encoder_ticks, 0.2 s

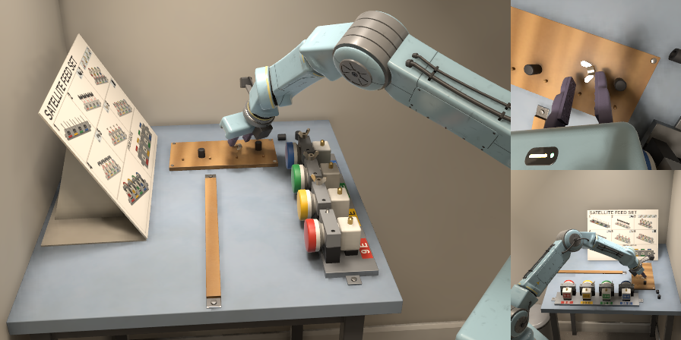R joints -13 63 -33 72 43 25 155, 798 -80 45, 54 -18 -82, -32 -95 -1, 28. Torso joints 512. Base. Camera -3 929 692, 53 -69 -49, -80 -61 -1
1903,2761,1669,2871,2536,2334,3816,28,512,0,0,2048

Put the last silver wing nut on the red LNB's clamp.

1914,2784,1673,2842,2537,2337,3814,28,512,0,0,2048
